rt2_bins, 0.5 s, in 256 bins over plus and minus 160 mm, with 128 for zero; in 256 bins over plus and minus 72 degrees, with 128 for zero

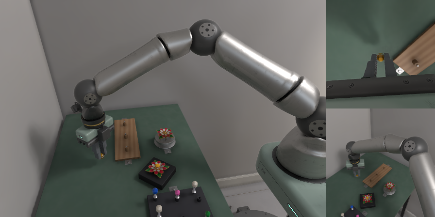R 645 -177 50, 0 0 -100, -68 -73 0, 15. Camera 550 404 566, -17 -83 -53, -98 19 0

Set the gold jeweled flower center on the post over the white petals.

0 46 103 156 128 128 117 235
